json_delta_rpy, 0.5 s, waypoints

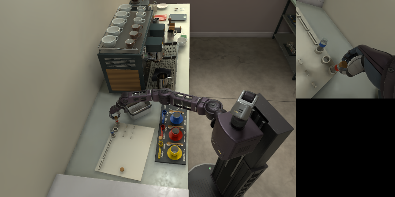R 615 -497 68, 1 -1 -100, 99 -16 1, 19, tips 13 24 104, 20 55 105, 5 56 105, -9 36 47, -18 35 43. Base. Camera 550 422 1208, -13 -66 -74, -96 28 -8

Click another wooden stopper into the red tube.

{"arm": {"position": {"x": 0.2, "y": -0.2, "z": -1.2}, "rotation": {"roll": 0.0, "pitch": 0.1, "yaw": 0.0}, "grip": 0.42, "thumb": {"thumb_x": 0.0, "thumb_y": -7.2, "thumb_z": 0.0}, "index": {"index_x": 0.0, "index_y": 6.6, "index_z": -0.1}, "middle": {"middle_x": 0.0, "middle_y": 6.2, "middle_z": 0.0}, "ring": {"ring_x": 0.1, "ring_y": -2.2, "ring_z": 4.9}, "little": {"little_x": 0.5, "little_y": -1.6, "little_z": 4.2}}}
